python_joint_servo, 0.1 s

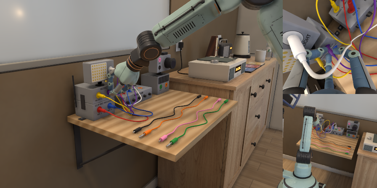R joints -18 11 99 -52 22 -127, 636 133 107, 69 -3 -72, -72 -12 -68, 13, tips 0 -15 146, 12 11 144, -12 3 143. Torso joints 21. Base. Camera 17 776 348, 58 -77 -28, -80 -60 0
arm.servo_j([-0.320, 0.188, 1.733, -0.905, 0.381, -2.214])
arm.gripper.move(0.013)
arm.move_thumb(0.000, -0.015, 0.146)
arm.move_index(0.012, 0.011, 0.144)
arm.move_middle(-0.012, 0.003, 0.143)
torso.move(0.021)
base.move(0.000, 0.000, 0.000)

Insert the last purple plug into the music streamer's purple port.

arm.servo_j([-0.344, 0.139, 1.783, -0.901, 0.388, -2.203])
arm.gripper.move(0.000)
arm.move_thumb(0.000, -0.006, 0.141)
arm.move_index(0.005, 0.003, 0.139)
arm.move_middle(-0.002, 0.002, 0.139)
